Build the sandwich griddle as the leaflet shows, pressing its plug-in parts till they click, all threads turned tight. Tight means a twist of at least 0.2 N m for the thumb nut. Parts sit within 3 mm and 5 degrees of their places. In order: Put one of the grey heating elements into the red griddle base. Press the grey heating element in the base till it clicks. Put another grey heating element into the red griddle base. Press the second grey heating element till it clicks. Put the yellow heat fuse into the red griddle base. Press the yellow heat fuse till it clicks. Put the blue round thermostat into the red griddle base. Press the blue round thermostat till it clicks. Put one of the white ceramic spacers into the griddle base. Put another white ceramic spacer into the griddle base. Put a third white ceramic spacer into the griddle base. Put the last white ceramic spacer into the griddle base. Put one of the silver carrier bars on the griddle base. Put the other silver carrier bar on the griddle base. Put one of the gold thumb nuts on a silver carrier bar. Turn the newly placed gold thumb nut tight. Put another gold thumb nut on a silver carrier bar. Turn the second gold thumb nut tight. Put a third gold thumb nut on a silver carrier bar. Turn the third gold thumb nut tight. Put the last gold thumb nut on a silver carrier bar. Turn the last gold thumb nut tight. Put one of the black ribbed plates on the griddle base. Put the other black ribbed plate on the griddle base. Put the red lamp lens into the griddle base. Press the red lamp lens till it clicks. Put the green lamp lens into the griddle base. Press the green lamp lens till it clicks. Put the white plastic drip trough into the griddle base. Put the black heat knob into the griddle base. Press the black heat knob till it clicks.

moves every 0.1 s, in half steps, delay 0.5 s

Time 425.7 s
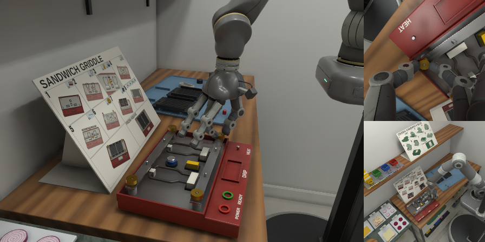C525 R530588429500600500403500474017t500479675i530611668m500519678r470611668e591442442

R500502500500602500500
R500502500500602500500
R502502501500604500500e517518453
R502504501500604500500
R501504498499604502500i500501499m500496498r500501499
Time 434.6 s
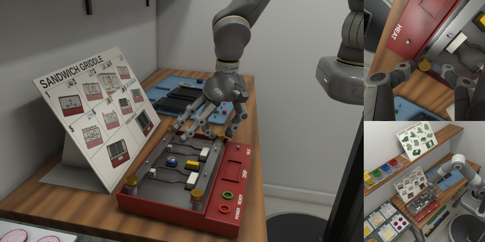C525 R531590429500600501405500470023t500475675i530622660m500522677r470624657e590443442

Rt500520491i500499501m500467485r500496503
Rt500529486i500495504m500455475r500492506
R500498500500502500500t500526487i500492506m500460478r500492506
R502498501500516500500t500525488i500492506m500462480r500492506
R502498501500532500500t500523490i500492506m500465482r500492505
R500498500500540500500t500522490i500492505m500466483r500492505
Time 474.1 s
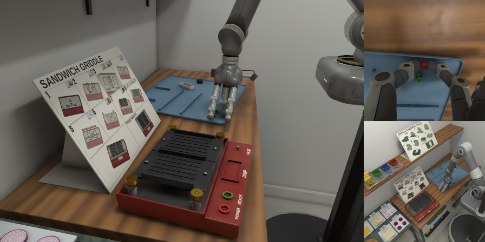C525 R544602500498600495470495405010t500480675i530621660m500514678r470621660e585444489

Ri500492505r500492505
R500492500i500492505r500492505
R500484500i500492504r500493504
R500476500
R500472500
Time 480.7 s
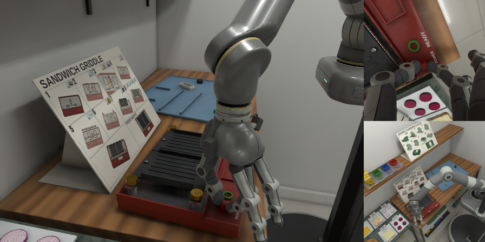C525 R525593361503600496569495428009t500481675i530595676m500514678r470598676e575465424

Rt500498500m500502500
Rt500497500m500503499
Rt500497500
Ri500502499m500502500r500502499
Rt500499500i500515492m500503500r500514492
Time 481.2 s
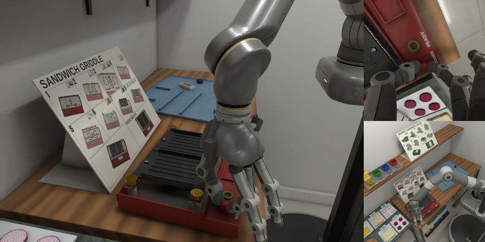C525 R525593361503600496569495428012t500480675i530595676m500515678r470598676e575466424

Ri500517491r500520487
R500490500i500516490m500502500r500519487
R500480500i500515489r500512490
R499478502i500513490r500508493
R499482502502500501500
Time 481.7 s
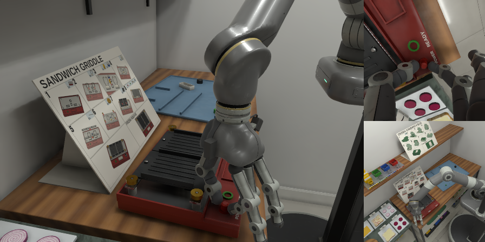C525 R525593361503600496569495428018t500477675i530599674m500518678r470602673e575466424

R499490502r500504497
R500496500i500502498
hold
Rt500503501m500497501
Rt500504501m500496501
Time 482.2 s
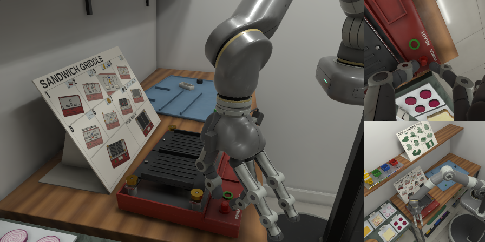C525 R525589361502600496569496428020t500477675i530623659m500520678r470623658e576464425

Rt500504500m500496500
Rt500505500m500494500
Rt500506500m500494500
Rm500495500
Rt500505500m500494500
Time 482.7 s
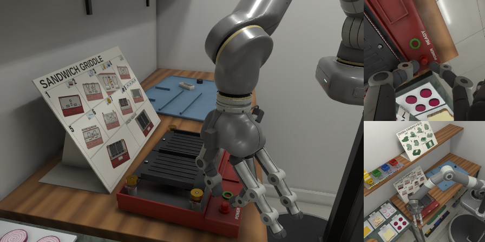C525 R525589361502600497569496428016t500479676i530624657m500518678r470625657e576463425

Rt500505500m500495500
Rt500505500
R500504500t500506498i500499502m500491496r500499501
R500512500t500514494i500495504m500478489r500496504
R500518500t500509496i500493506m500485493r500492507
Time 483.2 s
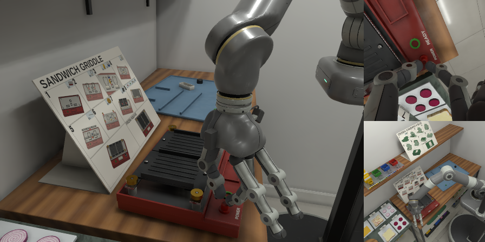C525 R525589361502600497569496428000t500486676i530624657m500510679r470625657e576463425

R500520500t500503499i500492506m500494498r500491507
R499526502t500504498i500492506m500491496r500492506
R501534502i500493505r500498502
R503538503502500499500i500497503m500490497r500498501
R503542503i500501500m500490497r500500499
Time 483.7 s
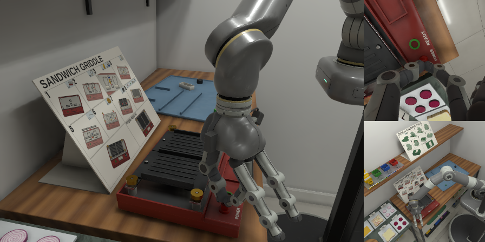C525 R525590360502600497570496428000t500490676i530620660m500508678r470621660e576464424

R503546503i500502498r500501499
R503550505
hold
Ri500502499
hold
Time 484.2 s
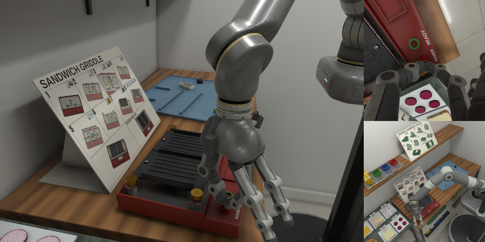C525 R525591360501600497569497428000t500491674i530613666m500509678r470613666e575465424

hold
R503534503
R503520503r500501499
R503502503t500498501i500503498m500495499r500503498
R503486505t500496502i500506495m500501500r500506495
R502476507t500485501i500508494m500514500r500508494
R501466511500502500500t500486501m500514500
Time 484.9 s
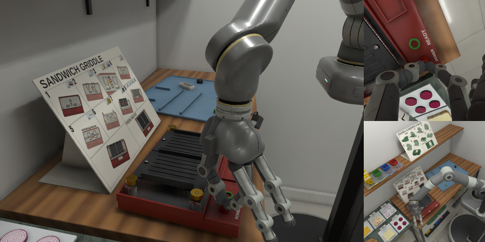C525 R525592360501600496569496428000t500491673i530616664m500510677r470616664e575466424

R502456530500504500500
R505452553500506500500
R506464586500514500500i500501499
R508482610500520500500
R507494620501522498500e525452554
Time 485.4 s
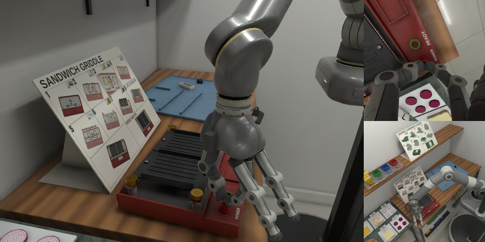C525 R525588361502600497569496428010t500482676i530623659m500516678r470623659e577462426

R510500619501522498500
R510502619500522500500i500502498
R510500619500524500500
R509500620501524498500
R509500620501522498500
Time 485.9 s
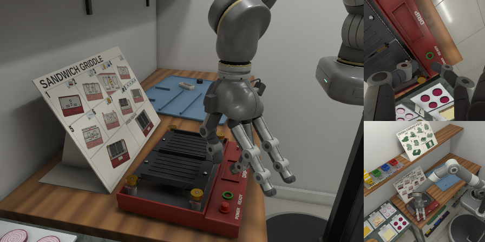C525 R527579382501600497560496420025t500475676i530623658m500523678r470624657e583448440

R509500620501522498500
R509500620502522499500
R510502619502522501500
R508502618500524500500
R509500620501524498500
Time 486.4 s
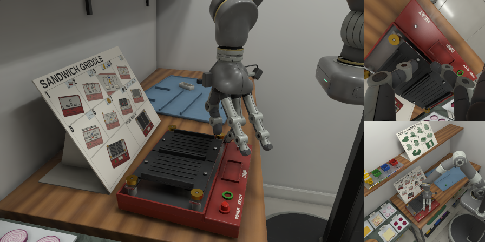C525 R530579415501600496541495409025t500475676i530623659m500523678r470624657e590439455

R509500620501522498500e514492533
R510500619500522500500
R509500616500524500500
R510500619501524498500
R509502620501522498500
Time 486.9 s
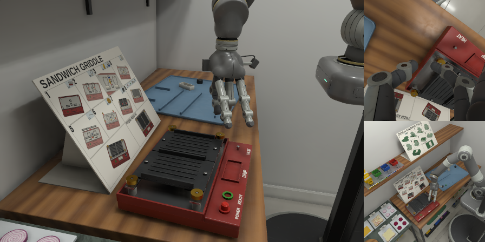C525 R532579452500600495518495402025t500475676i530623659m500523678r470624657e595435468

R507512614502520501500
R507522605502518501500
R507538583500512500500
R505550559500508500500
R503544534
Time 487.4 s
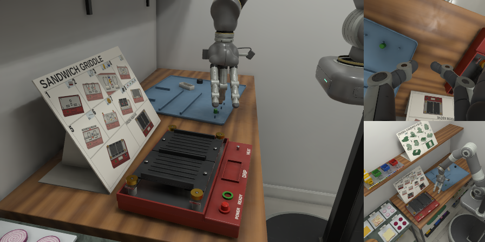C525 R535579481500600494498494400025t500475676i530623659m500523678r470624657e597434478

R502530517
R501514504502500501500
R500504500
hold
hold
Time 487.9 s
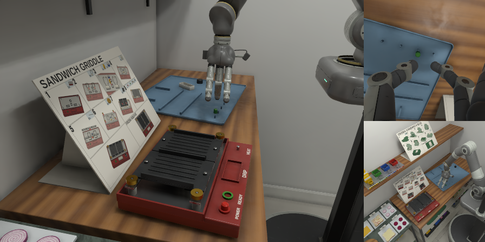C525 R536589505499600494486494401025t500475676i530623659m500523678r470624657e590440489

R500512500
R500528500500502500500
R498538499
R498540499
R500536500
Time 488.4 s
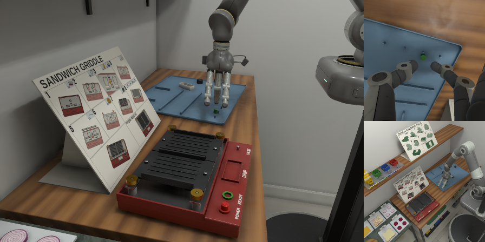C525 R536591506499600495486495401025t500475676i530623659m500523678r470624657e589441489

R502528501
R500514500
hold
hold
Rt500504500i500502498m500496500
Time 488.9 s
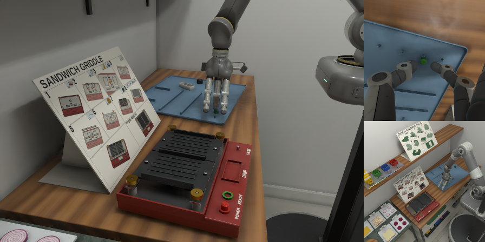C525 R536600506499600495485495401025t500475676i530623659m500523678r470624657e583446492

Rt500505500m500495500
Rm500495500
Rt500505500m500495500
Rt500505500m500495500
Rt500505500m500495500
